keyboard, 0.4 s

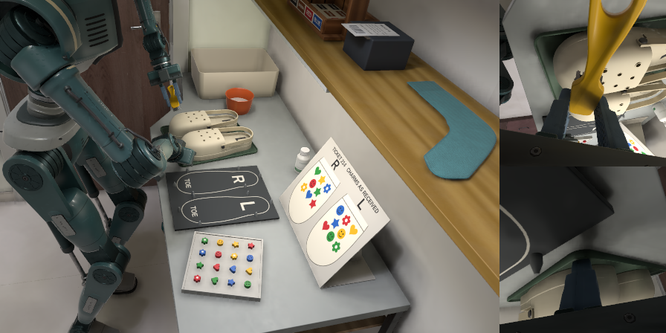R -128 850 1107, 18 72 67, -96 0 27, 0. L -188 751 1308, 38 84 -39, 93 -32 20, 29. Base. Camera 868, 6 61 79, 99 -10 0

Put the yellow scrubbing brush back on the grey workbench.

L> d26 r1 w31 k2 q26 j4 x29
